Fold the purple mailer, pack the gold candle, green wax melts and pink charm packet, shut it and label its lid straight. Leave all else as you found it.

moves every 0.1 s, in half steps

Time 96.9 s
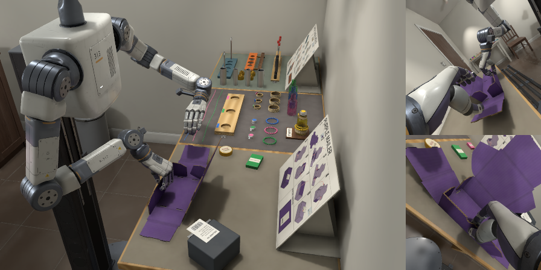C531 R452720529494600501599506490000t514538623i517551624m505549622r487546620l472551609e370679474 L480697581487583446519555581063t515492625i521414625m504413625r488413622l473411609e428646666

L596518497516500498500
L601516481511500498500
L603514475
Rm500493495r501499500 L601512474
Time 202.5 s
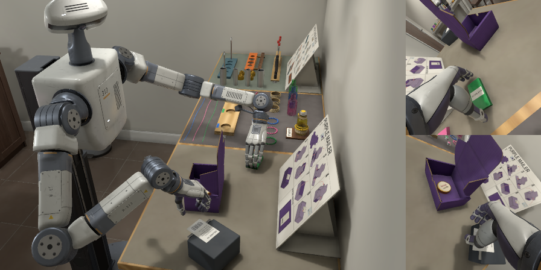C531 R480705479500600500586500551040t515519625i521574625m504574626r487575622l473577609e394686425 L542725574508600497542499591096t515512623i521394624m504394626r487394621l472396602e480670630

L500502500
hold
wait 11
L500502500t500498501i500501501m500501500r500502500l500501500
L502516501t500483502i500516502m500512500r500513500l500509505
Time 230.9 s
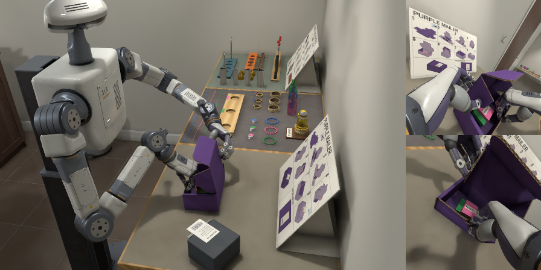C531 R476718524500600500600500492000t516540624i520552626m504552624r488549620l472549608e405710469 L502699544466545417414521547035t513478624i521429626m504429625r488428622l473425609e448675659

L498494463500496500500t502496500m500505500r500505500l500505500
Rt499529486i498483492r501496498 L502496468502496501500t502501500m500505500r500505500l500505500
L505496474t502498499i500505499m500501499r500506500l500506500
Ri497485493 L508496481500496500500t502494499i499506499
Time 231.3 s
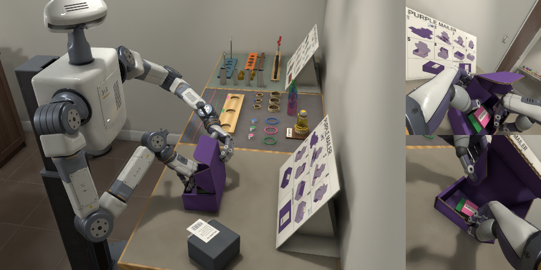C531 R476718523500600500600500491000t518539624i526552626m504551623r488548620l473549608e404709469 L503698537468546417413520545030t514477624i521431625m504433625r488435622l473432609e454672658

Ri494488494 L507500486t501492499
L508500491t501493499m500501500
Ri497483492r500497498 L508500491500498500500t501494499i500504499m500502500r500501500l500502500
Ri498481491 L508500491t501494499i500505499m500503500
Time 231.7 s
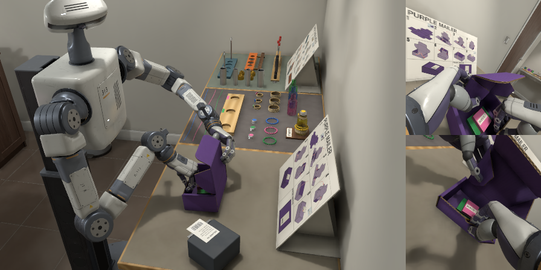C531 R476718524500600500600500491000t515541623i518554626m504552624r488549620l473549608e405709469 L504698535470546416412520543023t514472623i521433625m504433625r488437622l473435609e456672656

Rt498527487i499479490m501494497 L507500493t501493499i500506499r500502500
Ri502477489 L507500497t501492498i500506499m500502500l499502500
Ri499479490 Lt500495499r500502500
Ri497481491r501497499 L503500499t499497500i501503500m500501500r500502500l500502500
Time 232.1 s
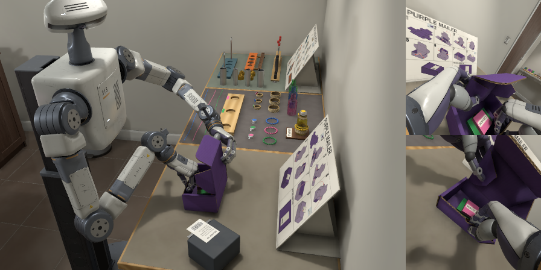C531 R476718524500600500600500491000t516541624i521554626m505552624r488549620l473549608e405709469 L505698535470546416412520543017t515468623i521437624m504436625r488439622l472436609e457672656

Lt499498500m500501500l500502500
Lm500502500r500502500
Rt498528486i496483492r500498499 Lt499496499i500503500r500502500l500502500
Lm500502500l500502500
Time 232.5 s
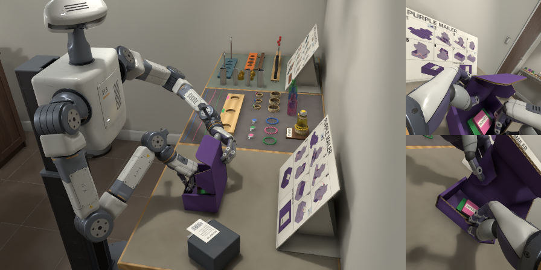C531 R477718523500600500600500491000t517540624i524553626m505552624r488549620l473549608e405709469 L505698535470546416412520543016t514468623i521438625m504437625r488441622l472439609e457672656

Lt499495499i500503499
Li500504499r500501500
Lm500501500l500501500
Lr500501500
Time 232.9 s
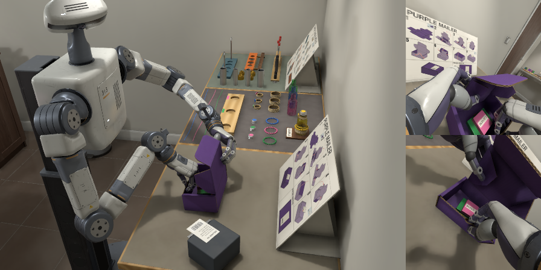C531 R476718523500600500600500491000t517541624i524553626m505552624r488549620l473549608e405709469 L505698535470546416412520543013t514467623i521439625m504439625r488442622l473440609e457672656

Lm500501500r500501500l500501500
Lt499496499i500504499m500501500r500501500l500501500
Lm500501500r500501500l500501500
hold
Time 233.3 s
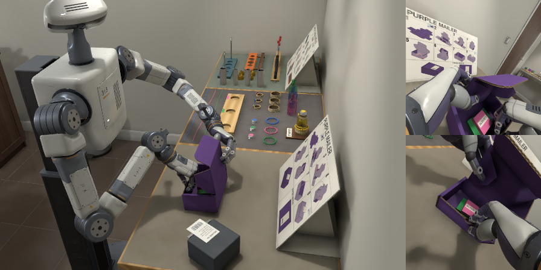C531 R476718523500600500600500491000t517541624i524553626m505552624r488549620l473549608e405709469 L505698535470546416412520543011t514466623i522440625m504440625r488443622l473441609e457672656

Lt500496499m500501500r500501500l500501500
Rt497528486i495482492m500494497
Lt500497499i500503500
L498498499t500499500i500501500
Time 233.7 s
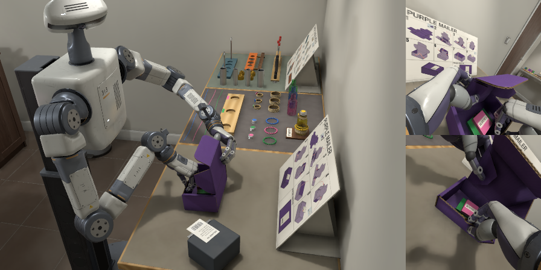C531 R476718523500600500600500491000t518540624i527553626m505551623r488549620l473549608e405709469 L505698535470546416412520543010t514465623i522441625m504441624r488444622l473442609e457672656

L497496498t500502500i500498500m500498500r500498500l500498500
Ri493484492r500499500 L495498504t500504500i500496500m500496500r500496500l500496500
L493500514t500506500i500494500m500494500r500494500l500494500
L492500526t501513500i500487500m500488500r500488500l500483500
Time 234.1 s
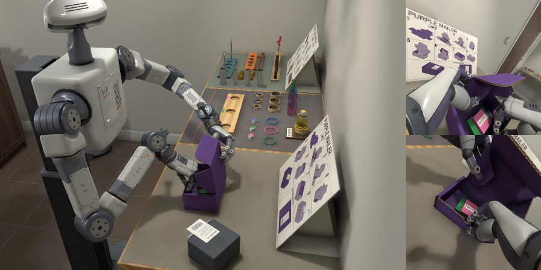C531 R476718523500600500600500490000t518539624i529552625m505550623r488549620l473549608e405710470 L504697536470546416412520543021t513472624i522434625m504436624r488439622l473437609e456671657

L497500534t502514501i499486500m500489501l499486500
L502500544t503513501i499488500r500490500l500490500
Rt495530485i491483492m500496498r501498499 L504500551t502506500i500497500r500492500l500496500
L507500558t500499500i500502500
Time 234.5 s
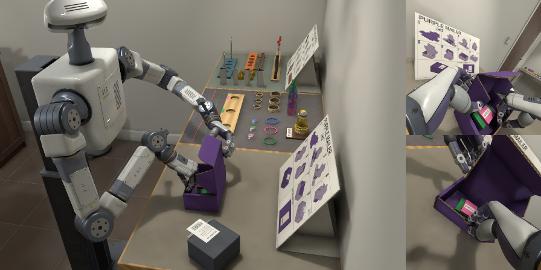C531 R477718523500600500600500491000t518540624i527552625m504551623r488549620l473549608e405709470 L504697545470546416412520543046t516485624i521422625m504426625r488428622l472424609e449672661

L510500557t499496500i500504500
Ri493481490m500495497 L507500536
Lt500498500
Rt496528486i494479490
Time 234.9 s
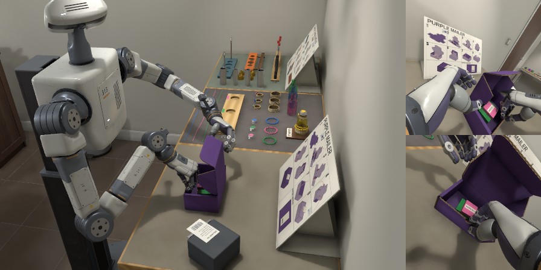C531 R477718524500600500600500491000t516541624i522554626m504552624r488550621l472549608e405709470 L505697553470546416412520543040t515481624i521426625m504426625r488425622l473423610e444671664

hold
hold
Ri497478489m501493497l501500500
R499504497t498514494i498488495m501496498r500498499 L510502499505506496500
R499502497t501500500i501500500m499500500r500499500l500499500 L526506498511514488500
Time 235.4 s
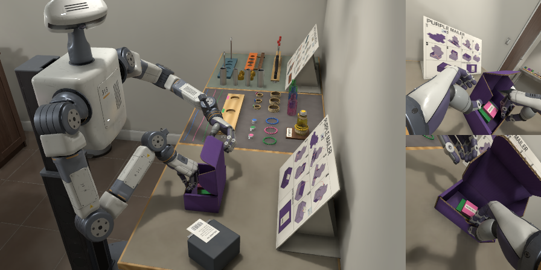C531 R477718524500600500600500491000t516541624i522554626m504552624r488550621l473549608e405709470 L506697553469547417413521544040t515481624i521426625m504426625r488425622l473423610e445671663

R499500497t500498500i500502500m500502500r500502500l499502500 L534508496517522482500
R498498499t500496500i501504500m500504500r500504500l499505500 L537508496521524480500
R497484501500496500500t499490500i500512499m500512501r500514501l499515501 L538508494522524478500e551494474
R494460501500490500500t499477500i499524499m500522501r500522501l499526501 L535508494520524477500
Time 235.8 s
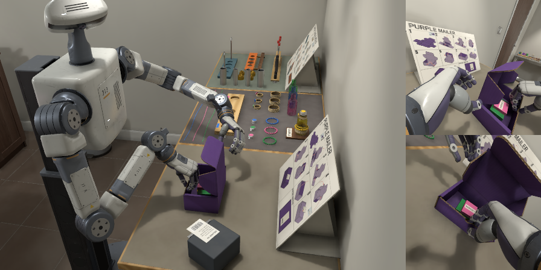C531 R476717524500600500600500492007t516536624i522559626m504557624r488556621l472555609e405710470 L513700552464562430425525561040t515481624i521426625m504426625r488425622l473423610e455672657

R493452500501482498500t499468500i499528499m500527501r500533500l501527502 L537508496519524479500
R492462502501472496500i499523500r500526500l501527499 L535508494519524479500
R493478500501466496500m500515500l500517499 L530510491517524478500
R493484500502464497500t500495500l501509498 L523512487514526478500
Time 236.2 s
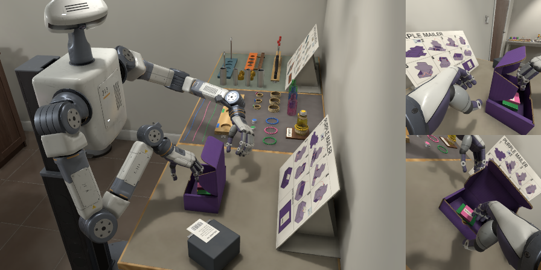C531 R475709524502600501599498511066t515506624i521588626m504584625r488588622l472588609e408708466 L520702551464576446442527577040t515481624i521426625m504426625r488425622l473423610e464672650

R493488500502462497500l501503499e507484454 L514516478513528477500
R493488503501462496500 L504518472510528478500
R492488502501462496500 L498520467507528478500
R491488503502462497500 L492522466506530480500
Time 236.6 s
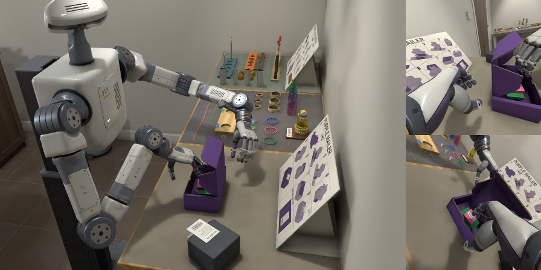C531 R473706524505600502592495538070t515504624i521589626m504589625r488589622l473589609e410705457 L522706546467585459464529589040t515481624i521426625m504426625r488425622l473423610e471673642

R489486502503464495500 L490522465504530479500
R488484504503464495500 L488522463504530479500
R488480504505464496500 L488522463504530479500
R485476504506462494500 L490522465504530479500
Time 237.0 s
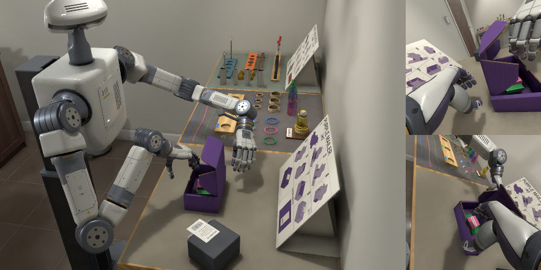C531 R471703526507600506578491561070t515504624i521589626m504589625r488589622l473589609e411701449 L520711539473591469489529595040t515481624i521426625m504426625r488425622l473423610e475675633

R485468504507464493500 L486524460505528482500
R489456502510466492500 L481526449504526483500e519502457
R497442498514468490500 L476526438502518487500
R506426492521470487500 L472524433502508494500
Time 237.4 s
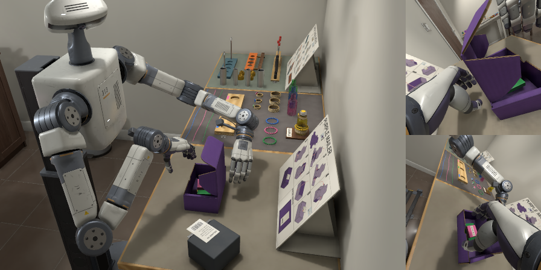C531 R469693526511598515559481578070t515504624i521589626m504589625r488589622l473589609e413696442 L516717529479595476510527596040t515481624i521426625m504426625r488425622l473423610e478676624

R509416489523474487500 L468520443
R517414489523478487500 L468512462
R535426494521494487500 L473506482
R559450498514516490500 L487504494
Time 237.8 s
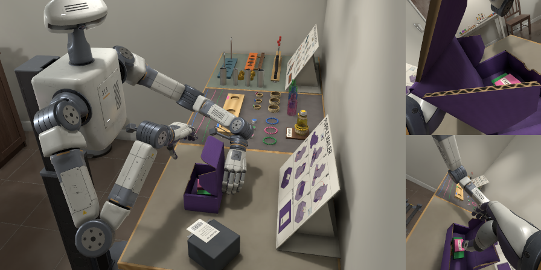C531 R473676525518593532545463581070t515504624i521589626m504589625r488589622l473589609e418690437 L510720520479595476511526596040t515481624i521426625m504426625r488425622l473423610e478679620

R574470504512530493500
R580478505509536494500e531516544
R583484505508534496500e536516548
R589490507506526494500e539508545
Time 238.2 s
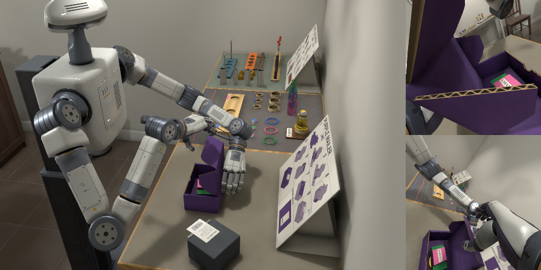C531 R490670525530590533560455566070t515504624i521589626m504589625r488589622l473589609e425692444 L510720520479595476511526596040t515481624i521426625m504426625r488425622l473423610e478679620

R574496508503518495500
R536500504501508498500
hold
R498500499
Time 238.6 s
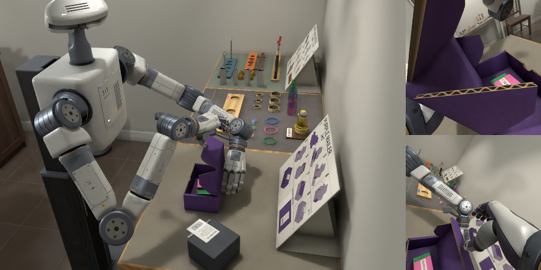C531 R500669526534589532565453561070t515504624i521589626m504589625r488589622l473589609e429693449 L510720520479595476511526596040t515481624i521426625m504426625r488425622l473423610e478679620

hold
R494512501 L500500500
R486530503
R479542503
